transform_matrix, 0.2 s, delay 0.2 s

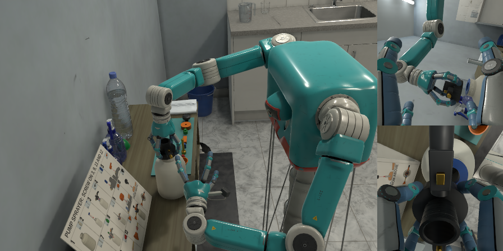R 525 1 225, 1 1 -100, -90 43 -1, 67, tips 0 -40 123, 40 0 123, 0 41 123, -41 0 123. L 418 152 256, -10 -96 27, -81 -8 -57, 126, tips 0 73 123, 73 0 123, 0 -73 123, -73 0 123. Base. Camera 431 1061 981, 0 -85 -53, -100 5 -8
right matrix: -0.435 -0.901 0.015 0.525 -0.901 0.435 0.007 0.001 -0.013 -0.010 -1.000 0.225; gripper: 0.067; thumb: 0.000 -0.040 0.123; index: 0.040 0.000 0.123; middle: 0.000 0.041 0.123; ring: -0.041 0.000 0.123
left matrix: -0.571 -0.815 -0.099 0.418 0.280 -0.080 -0.957 0.152 0.771 -0.574 0.274 0.256; gripper: 0.126; thumb: 0.000 0.073 0.123; index: 0.073 0.000 0.123; middle: 0.000 -0.073 0.123; ring: -0.073 0.000 0.123
base: 0.000 0.000 0.000

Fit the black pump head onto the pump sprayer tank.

right matrix: -0.435 -0.900 0.026 0.521 -0.900 0.435 -0.003 -0.030 -0.009 -0.024 -1.000 0.213; gripper: 0.051; thumb: 0.000 -0.004 0.107; index: -0.009 0.001 0.095; middle: -0.002 -0.008 0.095; ring: 0.009 0.001 0.095
left matrix: -0.572 -0.814 -0.100 0.418 0.280 -0.079 -0.957 0.152 0.771 -0.575 0.273 0.256; thumb: 0.000 0.072 0.123
